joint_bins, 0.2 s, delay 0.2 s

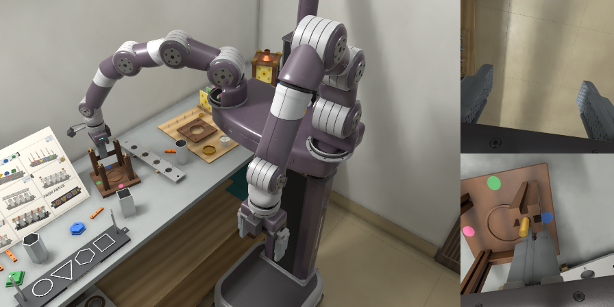R joints 59 72 21 51 0 36 136, 318 -617 105, 0 -1 -100, -26 -97 1, 3. L joints 4 15 24 112 0 29 -4, 389 208 332, 0 0 -100, 0 100 0, 94. Torso joints 897. Base. Camera 872 541 1108, -57 -51 -65, -66 75 -1

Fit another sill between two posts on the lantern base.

128 143 124 117 128 128 128 0 128 128 128 128 128 128 128 255 128 128 128 128
